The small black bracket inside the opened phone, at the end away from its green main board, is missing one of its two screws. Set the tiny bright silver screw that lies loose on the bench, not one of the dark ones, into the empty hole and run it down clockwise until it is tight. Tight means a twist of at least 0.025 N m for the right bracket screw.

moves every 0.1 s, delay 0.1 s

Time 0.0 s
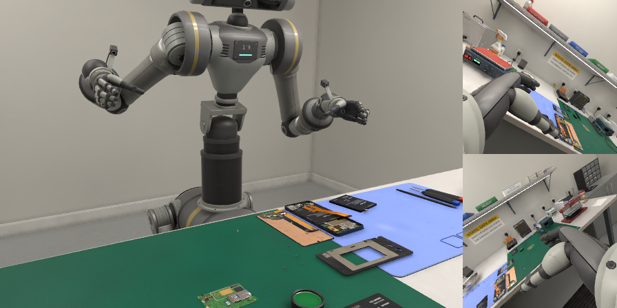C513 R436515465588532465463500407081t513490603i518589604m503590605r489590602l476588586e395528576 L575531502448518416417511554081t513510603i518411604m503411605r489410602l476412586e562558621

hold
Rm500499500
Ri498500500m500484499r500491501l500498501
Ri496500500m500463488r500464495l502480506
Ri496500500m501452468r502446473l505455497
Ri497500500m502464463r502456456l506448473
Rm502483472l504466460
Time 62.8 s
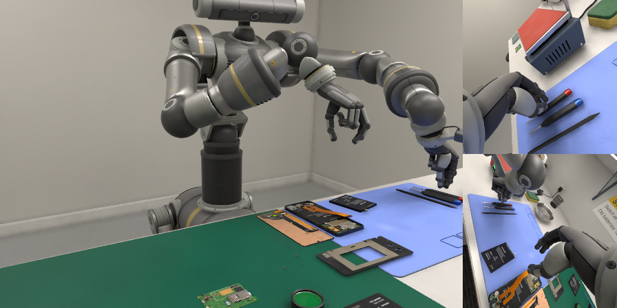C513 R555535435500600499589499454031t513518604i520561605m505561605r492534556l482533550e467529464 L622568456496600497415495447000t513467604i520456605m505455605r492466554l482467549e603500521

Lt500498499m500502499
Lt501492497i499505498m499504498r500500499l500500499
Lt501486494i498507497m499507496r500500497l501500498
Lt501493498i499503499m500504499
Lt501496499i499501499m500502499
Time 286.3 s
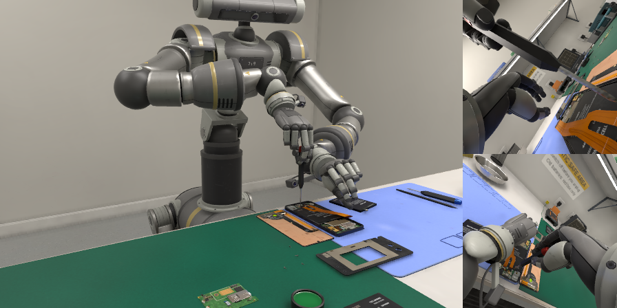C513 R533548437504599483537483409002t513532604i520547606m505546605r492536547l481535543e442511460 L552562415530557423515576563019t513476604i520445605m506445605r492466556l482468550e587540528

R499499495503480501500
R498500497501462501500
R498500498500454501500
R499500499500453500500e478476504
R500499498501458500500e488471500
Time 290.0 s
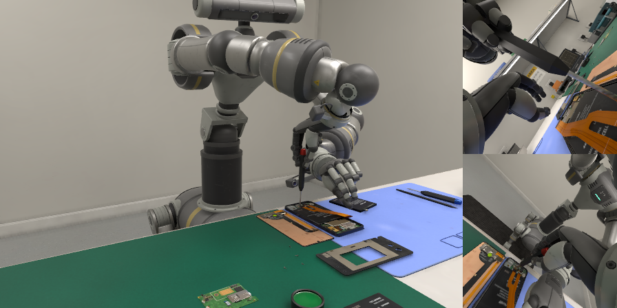C513 R534549435495599511453488587002t513532604i520547606m505546605r492536547l481535543e495492462 L552562415530557423515576563019t513476604i520445605m506445605r492466556l482468550e587540528

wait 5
R500501500
hold
R500502500
R500504500
R500505500
R500506500
hold
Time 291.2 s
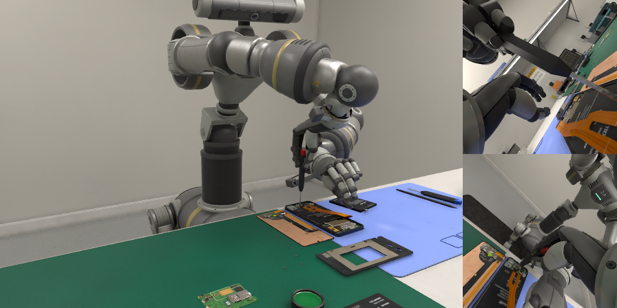C513 R534549435495599511453488587002t513532604i520547606m505546605r492536547l481535543e495492462 L552562415530557423515576563019t513476604i520445605m506445605r492466556l482468550e587540528

hold
hold
R499505500499521499500
R498505500499542499500e459496484
R496505498499551499500t501510497e445496482
R498505499500549500500e440501486
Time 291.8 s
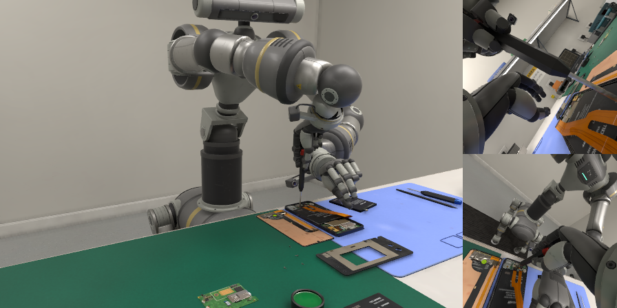C513 R534550435501599511489490599002t512532604i520547606m505547605r492536547l481535543e487491459 L552562415530557423515576563019t513476604i520445605m506445605r492466556l482468550e587540528

R499504500500532500500e458504492
hold
R500504500500502500500
hold
hold
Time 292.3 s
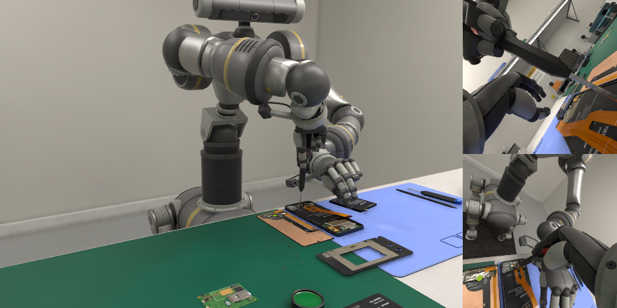C513 R534549435505599509526490596002t512532604i520547606m505547605r492536547l481535543e471491456 L552562415530557423515577563019t513476604i520445605m506445605r492466556l482468550e587540528

R499505500
hold
hold
R498505500500517500500e476506498
R498505500499534500500
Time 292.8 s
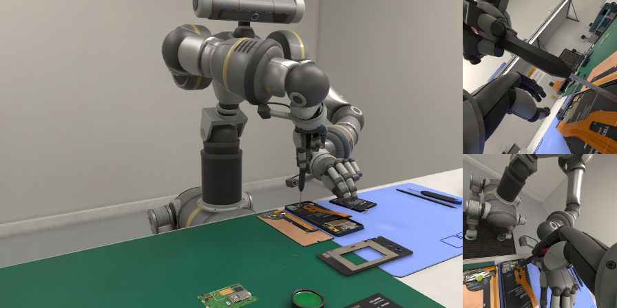C513 R534549435505599509529490595002t512532604i520547606m505547605r492536547l481535543e471491456 L552562415530557423515577563019t513476604i520445605m506445605r492466556l482468550e587540528

R496505500499541499500t503510496
R498505500499541499500
R498505501499541499500e456490506
R498505501499538499500e464486507
R498505501500524499500
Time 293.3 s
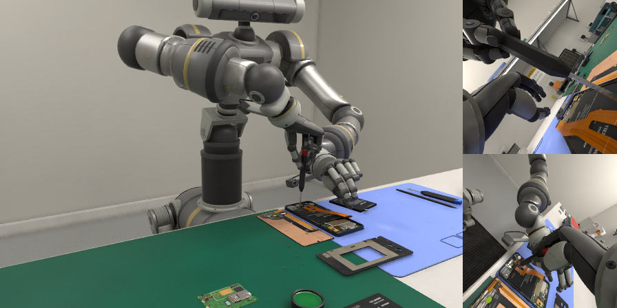C513 R533550435511599500585491552002t513532604i520547606m505547605r492536547l481535543e447490457 L552562415530557423515576563019t513476604i520445605m506445605r492466556l482468550e587540528

R499505501501510500500
hold
R499505500500500500500
hold
hold
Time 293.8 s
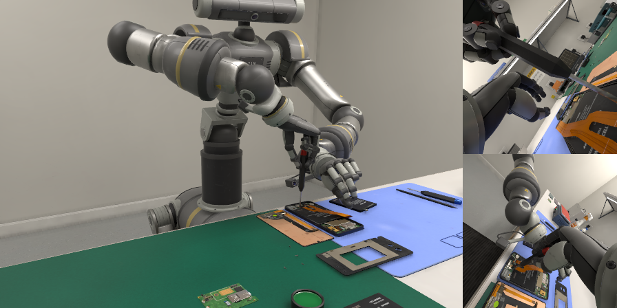C513 R533550436512599499592490539002t513532604i520547606m505547605r492536547l481535543e441487458 L552562415530557423515577563019t513476604i520445605m506445605r492466556l482468550e587540528

R499505499499516501500
R499505500499530501500e489476505
R498505502499529500500e494471505
R499505502499522499500e503471504
R500506501500518499500e513466504
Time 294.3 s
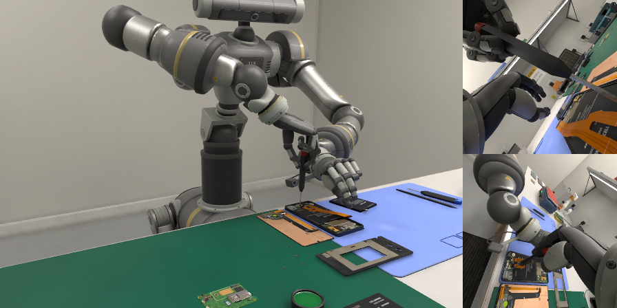C513 R533550436511599493599490505002t513532604i520547606m505547605r492536547l481535543e439479460 L552562415530557423515577563019t513476604i520445605m506445605r492466556l482468550e587540528

R499506501500517500500e524457506
R498506502500515501500e522465506
R497505501501511501500e510485503
R498506501501509500500e499503499
R499506500500508500500
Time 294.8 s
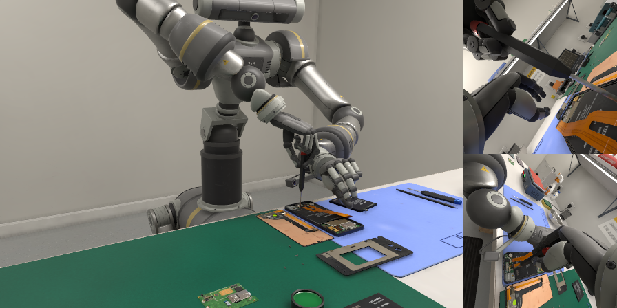C513 R533550436509599490597489480002t513532604i520547606m505547605r492536547l481535543e446463462 L552562415530557423515576563019t513476604i520445605m506445605r492466556l482468550e587540528

R499505500500509500500
R498505499500509501500
R498505498500509500500
R499505500500508500500
R499505500500509500500e493518498
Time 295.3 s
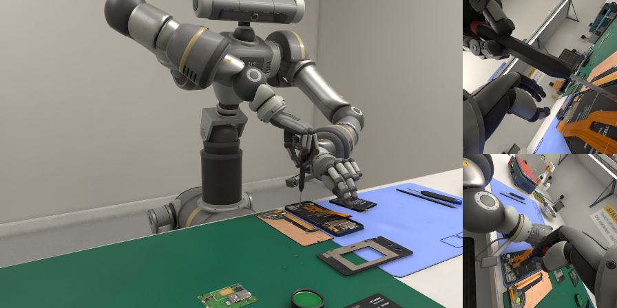C513 R533550436509599488593487465002t513532604i520547606m505547605r492536547l481535543e440471461 L552562415530557423515577563019t513476604i520445605m506445605r492466556l482468550e588540528

R499505499500507501500e495516498
Re498509499
hold
R499505500500501500500
hold
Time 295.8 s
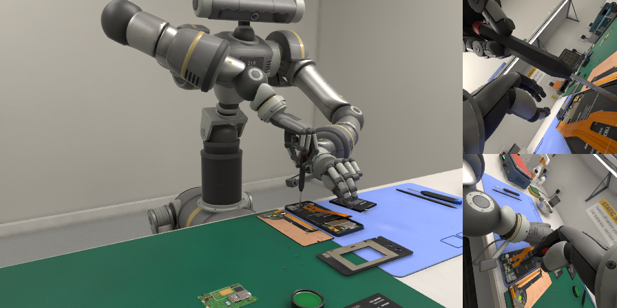C513 R533550436507599487590488459002t513532604i520547606m505547605r492536547l481535543e438476460 L552562415530557423515577563019t513476604i520445605m506445605r492466556l482468550e587540528

Rt501509497m500493497
hold
hold
R499506501500519501500e504512496
R500506501499539500500e514518493
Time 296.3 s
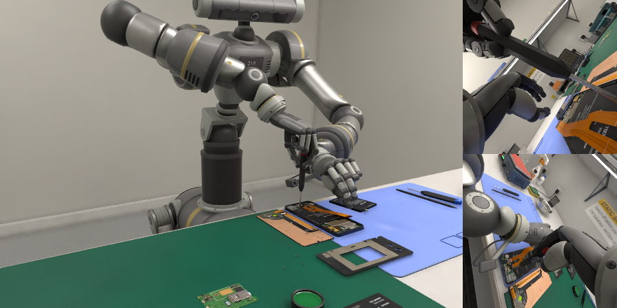C513 R533550436507599486589487456002t513532604i520547606m505546605r492536547l481535543e438477460 L552562415530557423515576563019t513476604i520445605m506445605r492466556l482468550e587540528

R501506501499549499500e529516491
R501506501498550499500e541511490
R501505501498535499500e534507493
R500505500499515500500
hold
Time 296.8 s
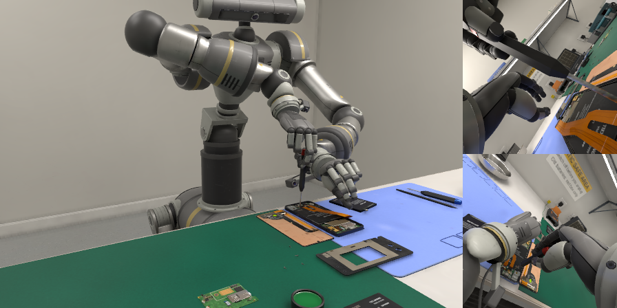C513 R534550436497598481537483409002t513532604i520547606m505546605r492536547l481535543e451482456 L552562415530557423515576563019t513476604i520445605m506445605r492466556l482468550e587541528

R498505501
hold
hold
R499505500
hold
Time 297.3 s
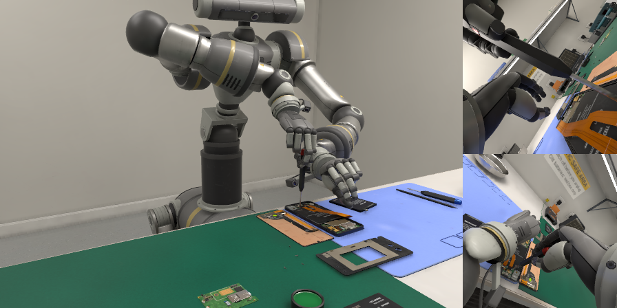C513 R534550437497598481536483408002t513532604i520547606m505546605r492536547l481535543e452482456 L552562415530557423515577563019t513476604i520445605m506445605r492466556l482468550e588540528

R499505500501502501500
R500506500501517500500
R501506500499536499500e539508497
R502506501498546500500e550511499
R502506501498548500500e550515502
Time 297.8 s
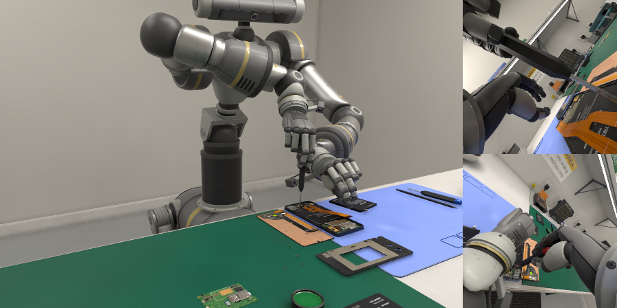C513 R534550437492598482503482402002t513532604i520547606m505546605r492536547l481535543e460484456 L552562415530557423515576563019t513476604i520445605m506445605r492466556l482468550e587540528

R500506501499534500500e533512502
hold
hold
R499506500501501501500 L500500499
hold
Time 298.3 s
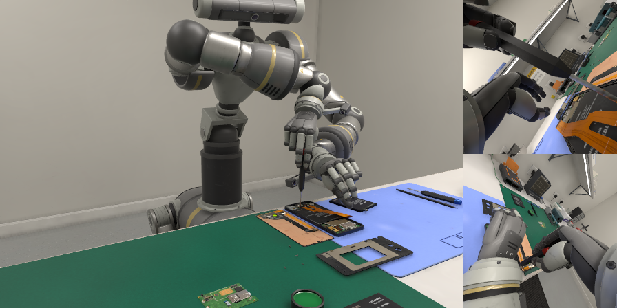C513 R534550437486598485466481408002t513532604i520547606m505546605r492536547l481535543e473487456 L552562415530557423515576563019t513476604i520445605m506445605r492466556l482468550e588541528

hold
hold
R499506499500520499500e521492505
R500506498500541498500e541482511
R501506498500549499500e546484514
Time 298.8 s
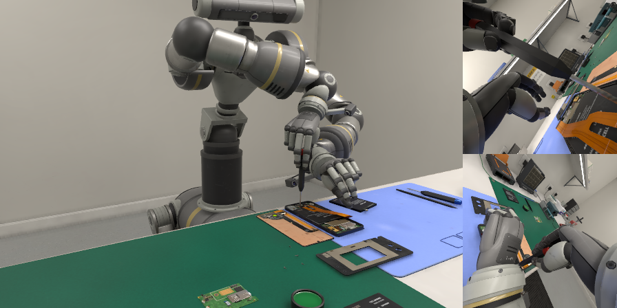C513 R534550437484598488448481417002t513532604i520547606m505546605r492536547l481535543e477485457 L552562415530557423515577562019t513476604i520445605m506445605r492466556l482468550e587540528

R500506497500546499500e538494513
R499506498500530499500e521501508
hold
hold
hold
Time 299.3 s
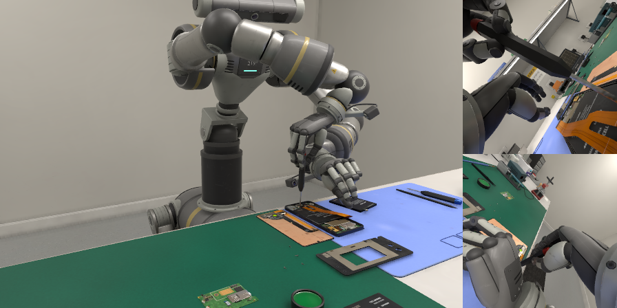C513 R534550436481598496412482455002t513532604i520547606m505546605r492536547l481535543e492481462 L552562415530557423515577563019t513476604i520445605m506445605r492466556l482468550e587540528

R500506500
hold
hold
hold
R499503499
R499501499
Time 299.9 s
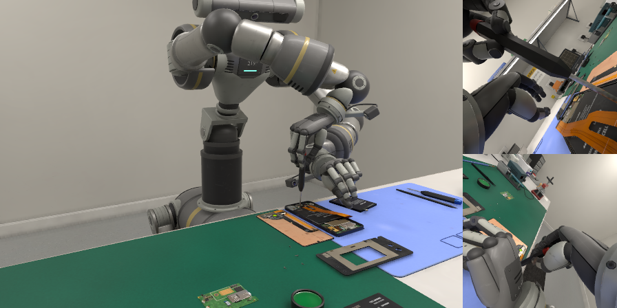C513 R534550436481598496412482455002t513532604i520547606m505546605r492536547l481535543e492481462 L552562415530557423515576563019t513476604i520445605m506445605r492466556l482468550e587540528

R500497500
R500494501500497500500
R499495501500480500500t501511497m499495498
R499498501500461501500
R498500501501452502500e473478496
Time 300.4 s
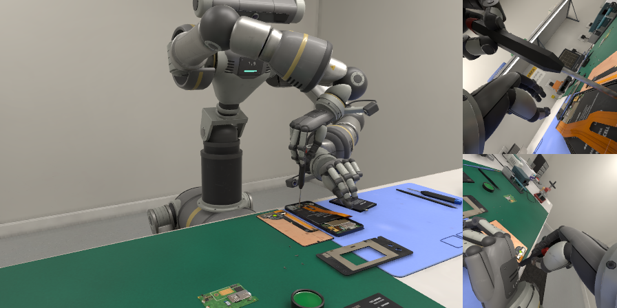C513 R534548436482598494419482445002t514532604i520547606m505546605r492536547l481535543e490478461 L552562415530557423515577563019t513476604i520445605m506445605r492466556l482468550e587540528

R498501501501451502500
R498501501501451501500
R498501501501451501500e451495493
R498501501501450501500e444507493
R498501500501454502500t499510496i498492497e444511496
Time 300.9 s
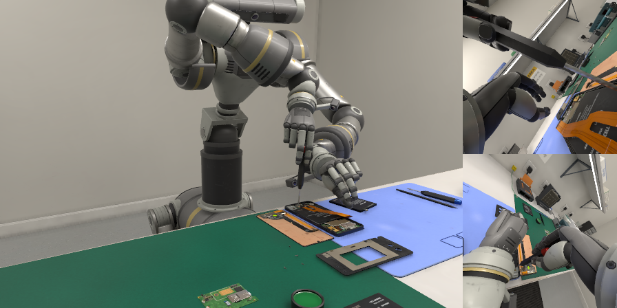C513 R534548437490598482494482402002t514532604i520547606m504546605r492536547l481535543e470470459 L552562415530557423515577563019t513476604i520445605m506445605r492466556l482468550e587540528

R499500500500471501500
hold
hold
hold
hold
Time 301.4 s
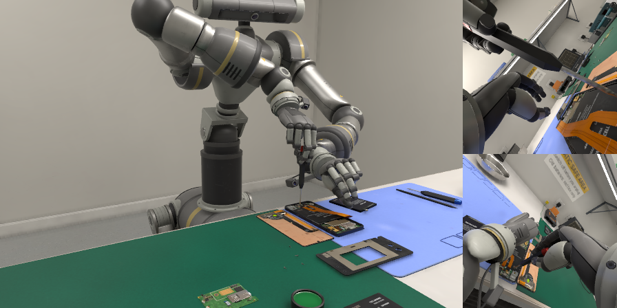C513 R534548437497598480538482409002t513532604i520547606m504546605r492536547l481535543e455473458 L552562415530557423515576563019t513476604i520445605m506445605r492466556l482468550e587540528

hold
Re496508498
Re490521496
Re487531496
Re487533497
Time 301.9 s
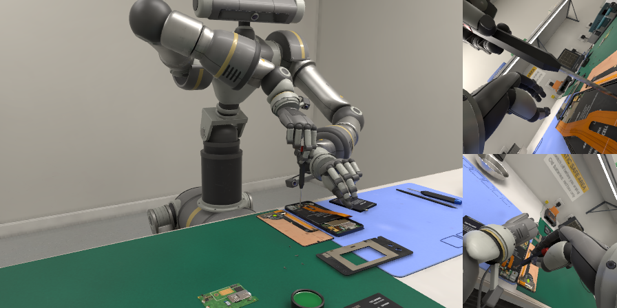C513 R534548437497598480537482409002t513532604i520547606m504546605r492536547l481535543e453477457 L552562415530557423515576563019t513476604i520445605m506445605r492466556l482468550e587540528

Re489533498
Re490533500
Re492532501
Re493531502
R500501500e495532503
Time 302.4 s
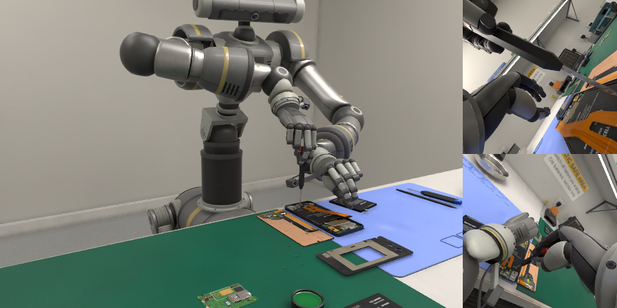C513 R534547437497598480537482409002t513532604i520547606m504546605r492536547l481535543e448494457 L552562415530557423515576563019t513476604i520445605m506445605r492466556l482468550e587540528

Re496531504
Re497531505
Re499523504
hold
R500500500
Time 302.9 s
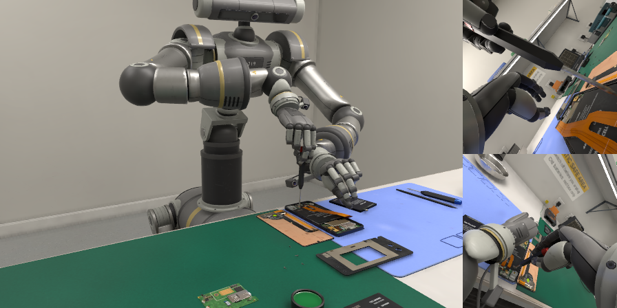C513 R533548437497598480537483409002t513532604i520547606m504546605r492536547l481535543e446510459 L552562415530557423515576563019t513476604i520445605m506445605r492466556l482468550e587540528

hold
hold
R498500498505500497500
R497500496509496495500
R496500497507480497500
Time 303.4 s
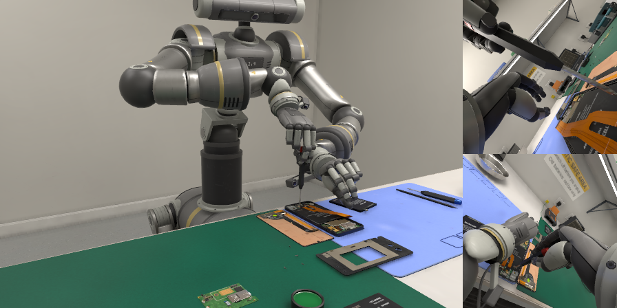C513 R533548437499598483537484408002t513532604i520547606m504546605r492536547l481535543e445510459 L552562415530557423515576563019t513476604i520445605m506445605r492466556l482468550e587540528

R498500499503462499500
R499500499500455500500
R499500498500456500500e478483505
R500500498500460500500
R500498498500463500500 L500500500
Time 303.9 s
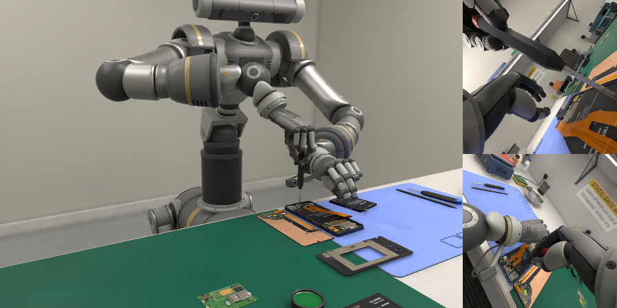C513 R532548436507599492583490446002t513532604i520547606m504546605r492536547l481535543e431506462 L552562415530557423515576563019t513476604i520445605m506445605r492466556l482468550e587540528

R500500498500465500500
R500500498500465500500
R501500499500464500500e515502495
R501499499500461500500
R501500499499457500500
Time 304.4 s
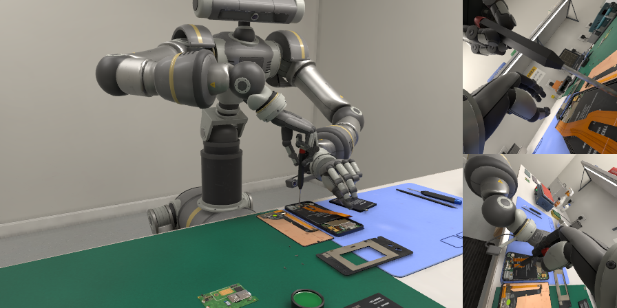C513 R532548435511599499599490509002t513532604i520547606m504546605r492536547l481535543e433504461 L552562415530557423515576563019t513476604i520445605m506445605r492466556l482468550e587540528

R502501500500453500500
R503500499500451500500e550501490
R503499499500451500500
R502500500499451500500
R501501501499451501500e560491502
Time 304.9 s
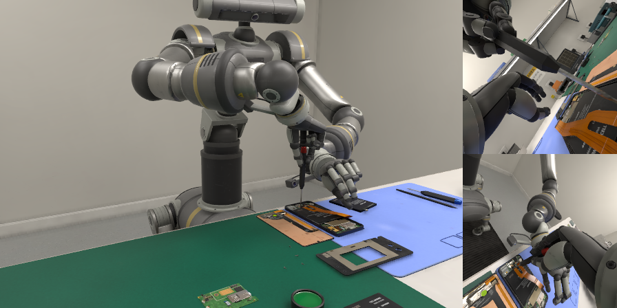C513 R533548434508599507558489580002t513532604i520547606m504546605r492536547l481535543e457506456 L552562415530557423515576563019t513476604i520445605m506445605r492466556l482468550e588541528

R501501500499451501500
R502500500499454501500e554483508
R501501501499461501500t498510496e542475507
R500500500499467501500e533470508
R500499500499471501500e529474509
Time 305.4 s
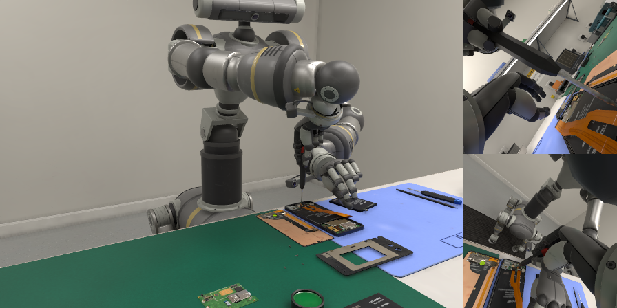C513 R534548435500599511478489597002t513532604i520547606m504546605r492536547l481535543e485499459 L552562415530557423515576563019t513476604i520445605m506445605r492466556l482468550e587540528

R500502500499482500500
R500504499500493500500t502510496
R498504499
hold
hold
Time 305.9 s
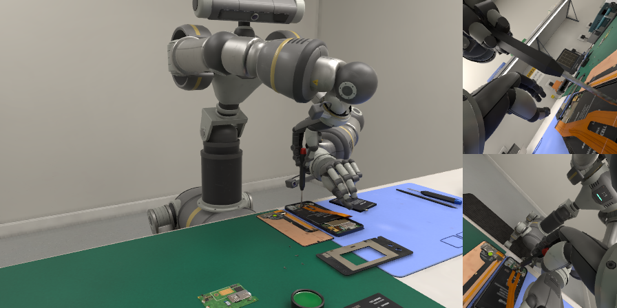C513 R534548435497599510452490587002t512532604i520547606m504546605r492536547l481535543e493492461 L552562415530557423515576563019t513476604i520445605m506445605r492466556l482468550e587541528

hold
hold
R500500500
hold
hold
R499500500501500500500
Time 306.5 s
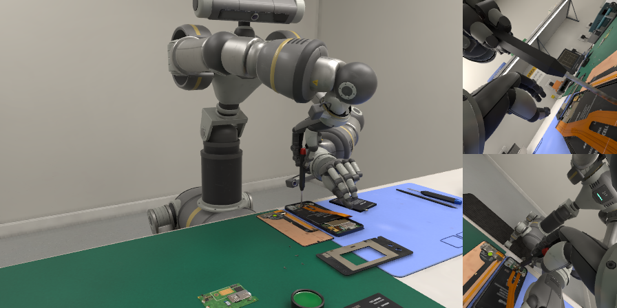C513 R534549435497599510452490587002t512532604i520547606m504546605r492536547l481535543e493493461 L552562415530557423515576563019t513476604i520445605m506445605r492466556l482468550e587540528

R497500500502500500500e500498500
Re500497500
R500500500
hold
R500501500
